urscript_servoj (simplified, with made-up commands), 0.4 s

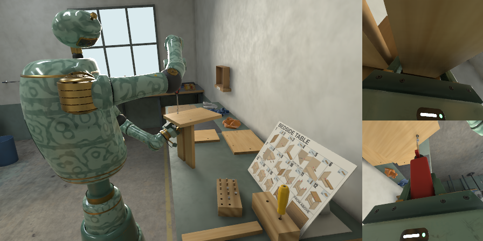R joints 89 -11 -56 67 108 -110 32, 473 174 1293, 13 48 -87, -97 25 -1, 42. L joints 21 22 -63 86 -72 -89 142, 494 149 1069, 87 13 48, -15 99 0, 76. Torso joints 461. Base. Camera 116 -896 1443, 31 89 -32, 93 -35 -7
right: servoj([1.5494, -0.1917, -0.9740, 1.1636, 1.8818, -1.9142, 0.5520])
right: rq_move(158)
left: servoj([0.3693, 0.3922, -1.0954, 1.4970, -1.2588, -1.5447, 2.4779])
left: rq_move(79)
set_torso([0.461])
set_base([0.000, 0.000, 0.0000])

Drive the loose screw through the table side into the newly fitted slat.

right: servoj([1.5371, -0.1893, -0.9798, 1.1684, 1.8766, -1.9101, 0.5506])
right: rq_move(182)
left: servoj([0.3696, 0.3897, -1.0936, 1.4965, -1.2583, -1.5449, 2.4831])
left: rq_move(103)
set_base([0.000, 0.000, -0.0002])
